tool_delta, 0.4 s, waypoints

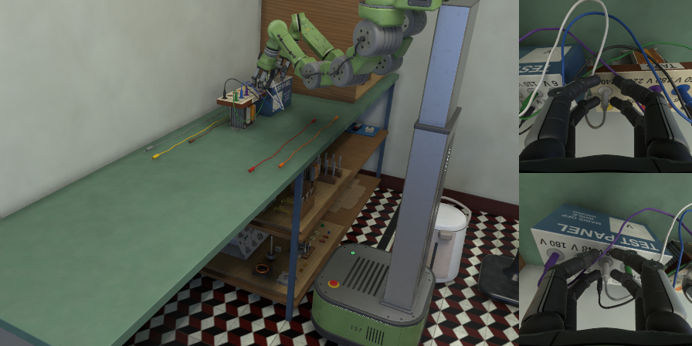R 110 575 2196, -29 95 7, -22 0 -98, 15, tips 18 -16 147, 18 16 146, -18 15 147, -18 -15 146. L 23 579 2027, -24 95 19, -54 3 -84, 16, tips 19 18 147, 18 -15 146, -18 -16 146, -18 15 146. Base. Camera 742, 1 44 90, 100 -3 0

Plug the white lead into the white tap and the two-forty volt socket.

R496500490t500500500i500500500m500500500r500500500 L496499490499501500497t499496499i500500500m500500500r500500500 B500500500
